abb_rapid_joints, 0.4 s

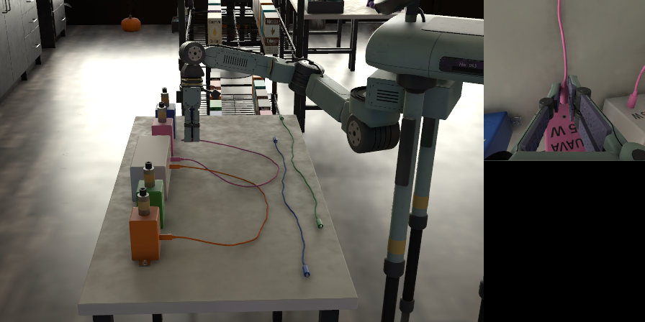R joints 44 97 -76 85 108 -100 15, 766 33 53, -9 20 -98, -48 85 22, 11. Torso joints 582. Base. Camera -204 1655 793, 41 -82 -40, -90 -44 0
MoveAbsJ [44.2,96.7,-76.2,84.8,107.8,-99.9,15.4], vmax, fine, tool0;
g_MoveTo 11.4;
Set_torso [581.5];
Set_base [0.0,0.0,0.0];

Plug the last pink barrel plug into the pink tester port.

MoveAbsJ [43.7,96.7,-76.2,84.1,107.5,-99.8,15.3], vmax, fine, tool0;
g_MoveTo 0.0;
Set_base [0.0,-0.1,0.0];
